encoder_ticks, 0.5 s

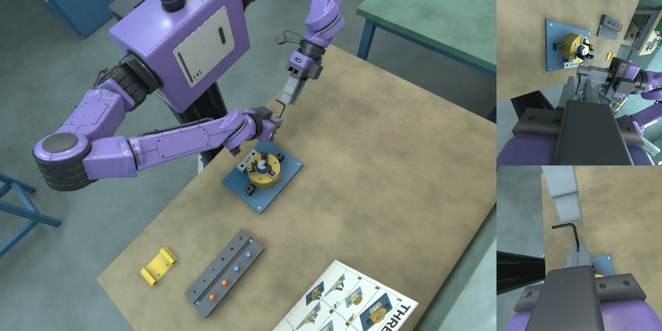R joints 128 46 49 129 -37 -30 -35, 385 -12 183, 1 70 -71, 100 -1 0, 3. L joints 145 48 38 130 -15 -36 41, 386 44 229, 1 -71 -70, 0 -70 71, 20. Torso joints 789. Base. Camera 715 -342 898, -38 22 -90, 74 66 -15
3501,2571,2607,3513,1624,1704,1653,3,3700,2593,2482,3529,1875,1643,2509,20,789,0,0,2048

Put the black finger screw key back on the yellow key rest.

3711,2597,2475,3540,1580,1660,1874,0,3777,2624,2399,3526,1858,1487,2515,20,789,0,0,2048
